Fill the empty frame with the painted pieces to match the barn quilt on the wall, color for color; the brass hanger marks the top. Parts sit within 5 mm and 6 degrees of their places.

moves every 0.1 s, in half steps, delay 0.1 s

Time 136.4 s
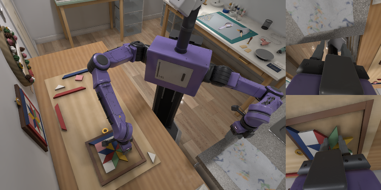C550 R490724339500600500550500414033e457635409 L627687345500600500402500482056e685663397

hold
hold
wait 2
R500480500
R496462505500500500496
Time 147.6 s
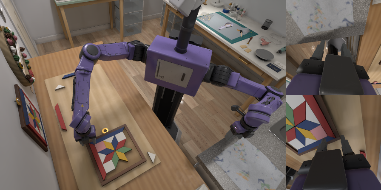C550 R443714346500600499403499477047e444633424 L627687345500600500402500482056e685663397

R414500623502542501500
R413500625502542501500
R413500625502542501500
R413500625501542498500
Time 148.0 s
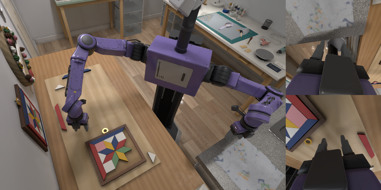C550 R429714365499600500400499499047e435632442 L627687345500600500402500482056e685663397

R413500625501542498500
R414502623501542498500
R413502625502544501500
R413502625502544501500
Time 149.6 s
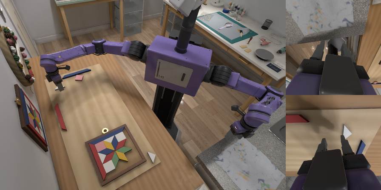C550 R377716441500600499438501578047e439670495 L627687345500600500402500482056e685663397

R461524559504526502500
hold
R491506514502506501500
hold
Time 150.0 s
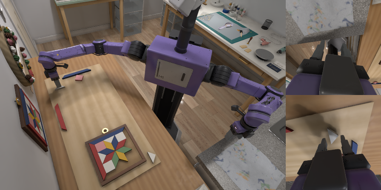C550 R371720450500600500449500586047e440671496 L627687345500600500402500482056e685663397

R499500502
R500500500
hold
hold
hold
R501500498
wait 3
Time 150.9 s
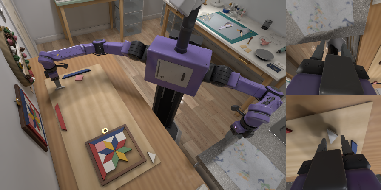C550 R370720450500600500449500586047e440671496 L627687345500600500402500482056e685663397

R500516500
R502530501
R502540501
R502534501
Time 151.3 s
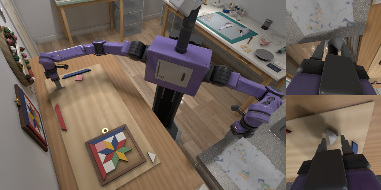C550 R371722450500600500449500586047e440672496 L627687345500600500402500482056e685663397

R500524500
hold
R500504500
R500500500500500500460
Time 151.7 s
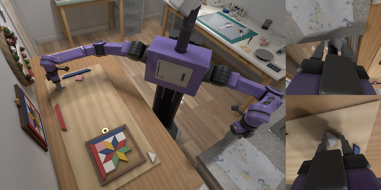C550 R371726450500600500449500586047e441673495 L627687345500600500402500482056e685663397

R500500500500500500460
R500500500500500500460
R500500500500500500490
R500500500500500500490
R500500500500500500490
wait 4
R500480500
R504460497500498500500
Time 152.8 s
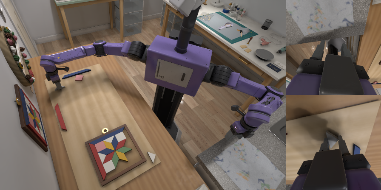C550 R371726450500600500449500586033e441673495 L627687345500600500402500482056e685663397

R522444482500488500500
R548440461500476500500
R578450435500464500500
R600464417500460500500
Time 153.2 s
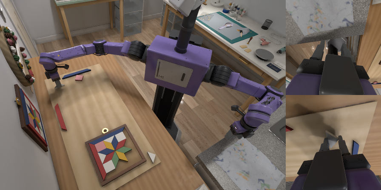C550 R373719448500600500445500584033e441672497 L627687345500600500402500482056e685662397

R614478406500458500500
R621488401501458498500
R624494400501458498500
R625498398499458497500
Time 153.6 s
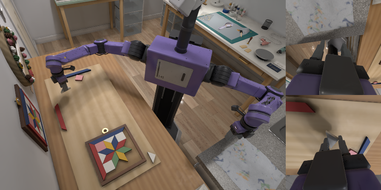C550 R389715434499600501429499570033e442672498 L627687345500600500402500482056e685662397

R625500398499458497500
R625500398499456497500
R625500398498456499500
R625500398498456499500
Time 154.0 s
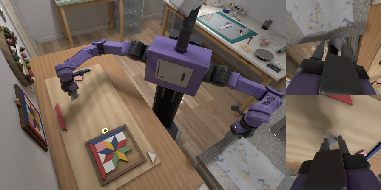C550 R408714419499600501415499552033e439670495 L627687345500600500402500482056e685662397

R623500397498458499500e459412434
R621500401498458499500e459370423
R607500412499464497500e467358416
R594500425499470497500e481382420
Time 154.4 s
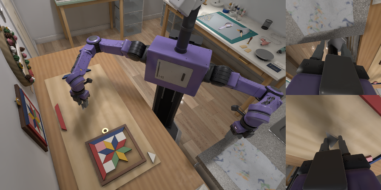C550 R426714403498600501405498531033e433658485 L627687345500600500402500482056e685663397

R583502433497474496500e489432421
R582502435497474496500e491478422
R585502430497470496500e491506422
R593502423499468497500e493514408
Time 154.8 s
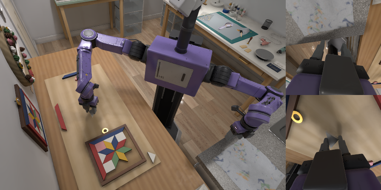C550 R440714392499600501401498516033e431643473 L627687345500600500402500482056e685663397

R604502413499464497500e499512391
R615502404499462497500e506502381
R621504401499460497500e518494371
R624504400496458498500e529490365
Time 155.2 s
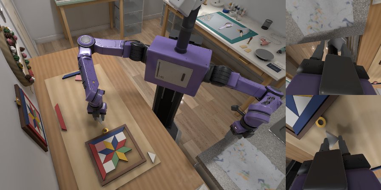C550 R455714379499600501400499497033e430644457 L627687345500600500402500482056e685663397

R625504398496458498500e541490364
R625506398498458499500e553492361
R623510397498458499500e563500364
R622516399498458499500
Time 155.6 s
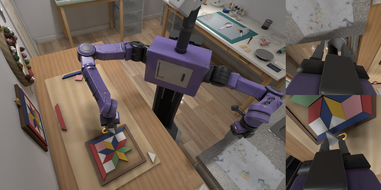C550 R473715364499600501403499475033e435643436 L627687345500600500402500482056e685663396

R607524412498460499500
R585530430498464499500
R555524455498474499500
hold
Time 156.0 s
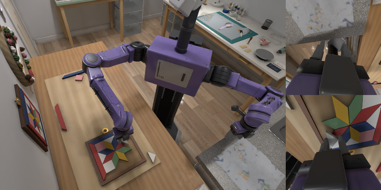C550 R490718350499600501411500455033e446644418 L627687345500600500402500482056e685663397

hold
hold
hold
hold
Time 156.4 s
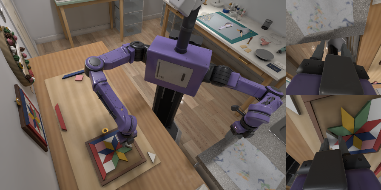C550 R494720347499600500414500449033e449645414 L627687345500600500402500482056e685663397

R500508500
R498516499
R496520498
R495518497
R496514498
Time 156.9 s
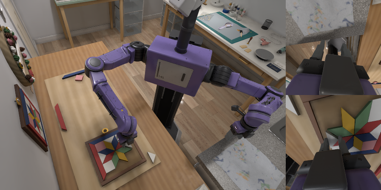C550 R494722347499600500414500449033e449646414 L627687345500600500402500482056e685663397

R496510498
hold
R498502499500500500510
R500500500500500500507
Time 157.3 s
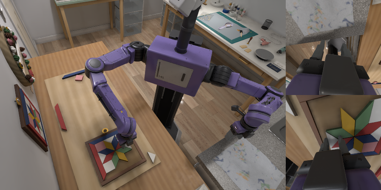C550 R493724346499600500414500449033e449647414 L627687345500600500402500482056e685663397

hold
hold
hold
hold
hold
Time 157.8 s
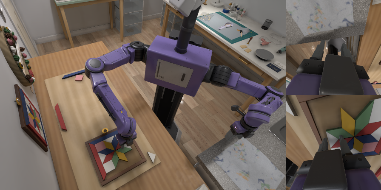C550 R493724346499600500414500449040e449647414 L627687345500600500402500482056e685663397

R499500502
hold
hold
R499500502
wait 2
R500480500
R498462504500498500519
R482450523500492500500
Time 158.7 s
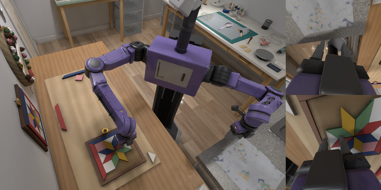C550 R493723347499600500414500449040e449647414 L627687345500600500402500482056e685663397

R465454550500484500500
R441466580500478500500
R423478605500474500500
R411486619500472500500
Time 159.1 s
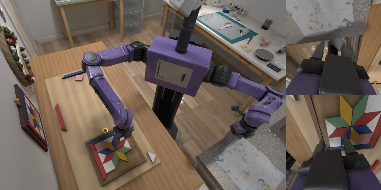C550 R488716354499600500418499443059e444643420 L627687345500600500402500482056e685663397

R409492625500472500500
R408496627503472499500
R408498627503472499500
R408500627503472499500
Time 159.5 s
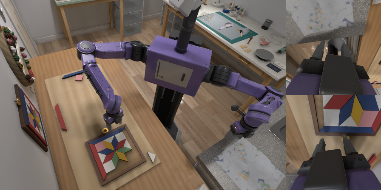C550 R473714373500600499428499431059e433641441 L627687345500600500402500482056e685663397

R406500626502472501500
R407500628502472501500
R408500627502472501500
R410502627502472501500
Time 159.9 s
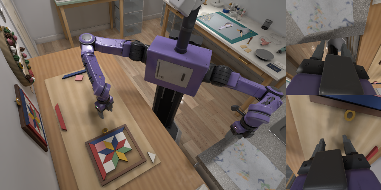C550 R459714392500600499439499421059e430646467 L627687345500600500402500482056e685663397

R410502627502472501500
R410504627502472501500e565572647
R408502627502472501500
R407502628504472502500
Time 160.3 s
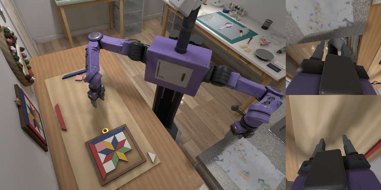C550 R445714411500600498451499413059e436658493 L627687345500600500402500482056e685663397

R404502629504472502500
R404502629503472504500
R404502629504472502500
R404502629502472501500
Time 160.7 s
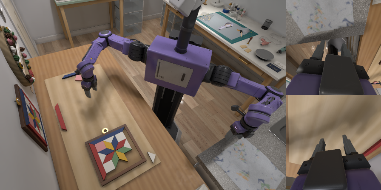C550 R431714431500600499465499406059e449664511 L627687345500600500402500482056e685663397

R404502629502474501500
R404504629502474501500
R404506629501472503500
R404510629501472503500
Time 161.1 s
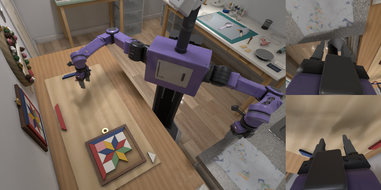C550 R416715450500600499479499402059e459663521 L627687345500600500402500482056e685663397

R406514626501472503500
R418522609502474501500
R435528589502476501500
R459524558
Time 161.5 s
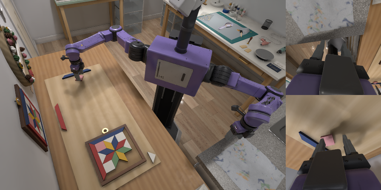C550 R403717468500600499494499400059e465661525 L627687345500600500402500482056e685663397

hold
hold
hold
hold
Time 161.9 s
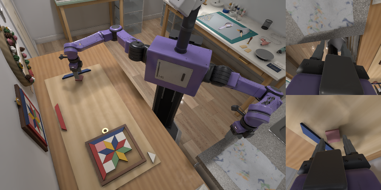C550 R399720474500600499499499400059e465661525 L627687345500600500402500482056e685663397

hold
R497516501500500500497
R497530501
R497538501
R498534499
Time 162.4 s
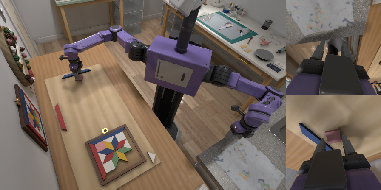C550 R399722474500600500499500400056e465661525 L627687345500600500402500482056e685663397

R500524500
R500512500
hold
R500500500500500500460
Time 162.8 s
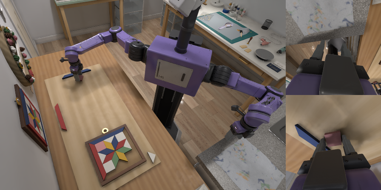C550 R398726474500600500499500400056e465663525 L627687345500600500402500482056e685663397

R500500500500500500460
R500500500500500500460
R500500500500500500490
R500500500500500500490
R500500500500500500490
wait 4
R500480500
R502460496500498500500
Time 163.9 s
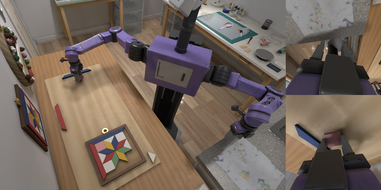C550 R398726474500600499499499400048e465663525 L627687345500600500402500482056e685663397

R516444477500484500500
R536442453500470500500
R557452423500458500500e490474497
R572464401500454500500e482478491
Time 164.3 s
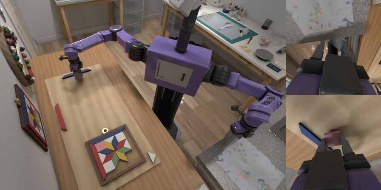C550 R400719472500600499505499400048e465661525 L627687345500600500402500482056e685663397

R581478388500452500500
R586488382500450500500
R587494380500450500500
R589496379501450498500
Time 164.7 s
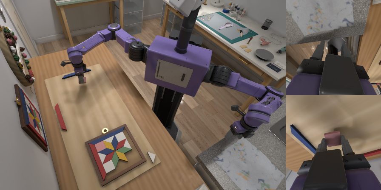C550 R411715456499600500530500405048e462658523 L627687345500600500402500482056e685663397

R588498378499450497500
R588498378499450497500
R587500380498450499500
R587500380498452499500
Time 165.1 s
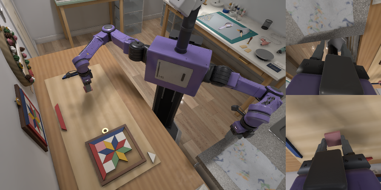C550 R425714437500600500554500416048e452657516 L627687345500600500402500482056e685663397

R589500381498452499500
R589500379498452499500
R588500378498450499500
R588500378500450500500
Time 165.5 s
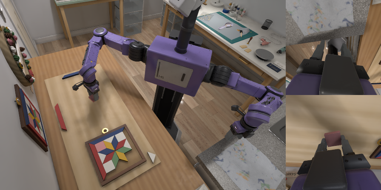C550 R439714418500600500574500433048e441656502 L627687345500600500402500482056e685663397

R587500380498450499500
R587498380498450499500
R588500378498450499500
R588500378498452499500 L500500500
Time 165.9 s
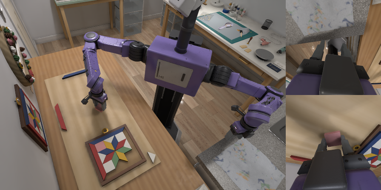C550 R452714399500600500589500455048e431652480 L627687345500600500402500482056e685663397

R588500378498452499500e497480345
R586500377498452499500e511490343
R588500378498450499500
R588500376498450499500
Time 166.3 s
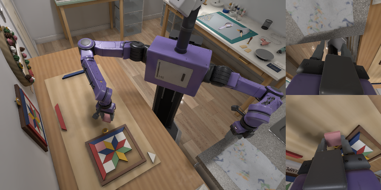C550 R465714381500600501598500480048e430649456 L627687345500600500402500482056e685663396

R589502376498450499500
R589502376498450499500
R588504376498450499500
R588506378496450498500
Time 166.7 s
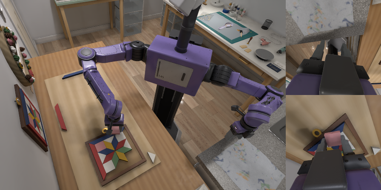C550 R479715362500600501600500507048e436647433 L627687345500600500402500482056e685662397

R586510377496450498500
R585514379496452498500
R574522393498454499500
R559526415497460501500
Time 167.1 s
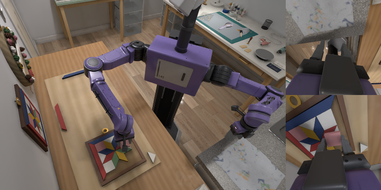C550 R492716343501600501594499533048e449648414 L627687345500600500402500482056e685662397

R537522447497470501500
R518514471
hold
hold
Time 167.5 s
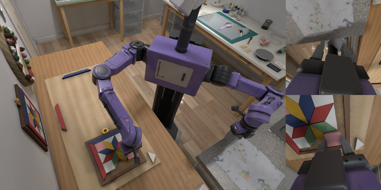C550 R500720333500600501587500550048e459649404 L627687345500600500402500482056e685662397

hold
R498500499
hold
hold
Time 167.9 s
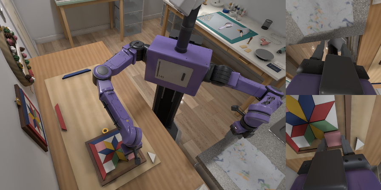C550 R500720332500600500586500551048e460650404 L627687345500600500402500482056e685662397

hold
R497500501
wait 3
R500506500
R500514500
R497520501
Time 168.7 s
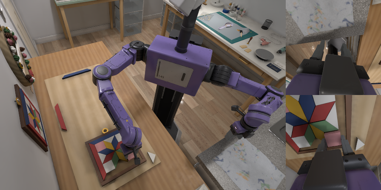C550 R500720332500600500586500551048e459650404 L627687345500600500402500482056e685662397

R495520502
R495514502
R495510502
hold
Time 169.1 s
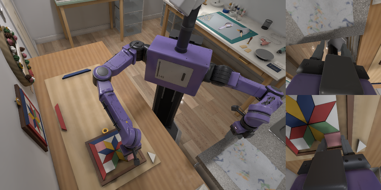C550 R499723332500600500586500551048e459651404 L627687345500600500402500482056e685662397

R498502499500500500510
R500500500500500500507
hold
hold
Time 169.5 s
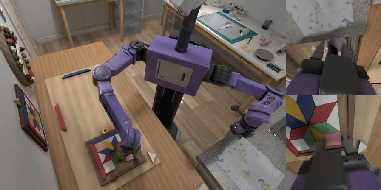C550 R499724332500600500586500551055e459651404 L627687345500600500402500482056e685662397

hold
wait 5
R500480500
R504462500500502500492
R524452501
